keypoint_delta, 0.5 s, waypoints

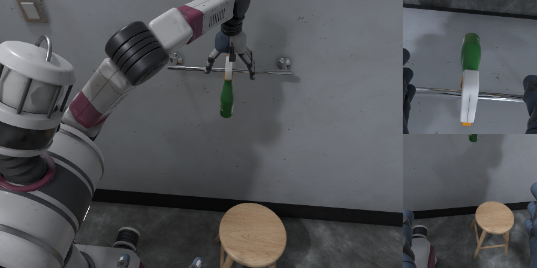R -85 555 209, 22 34 91, 98 -10 -20, 126, tips 0 -75 145, 23 74 147, 0 74 147, -23 74 147. L 86 485 800, 4 98 17, -100 2 10, 126, tips 0 72 146, 23 -73 147, 0 -72 146, -23 -73 146. Camera 1613, -1 69 72, 100 1 0

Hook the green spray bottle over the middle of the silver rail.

R500500500 L507458434497498500497501500t500504499i500498500m500498500r500499500
